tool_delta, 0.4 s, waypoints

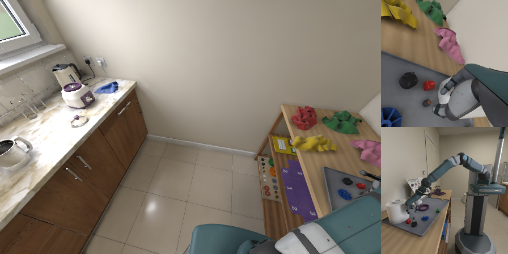R 871 714 279, 8 99 -10, 86 -2 52, 13, tips 15 27 124, 16 66 125, 6 44 74. Base. Camera 780, 0 71 70, 100 0 0

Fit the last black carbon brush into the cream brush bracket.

R507500542501504505501t500500500i500500500m500500499 B500500500
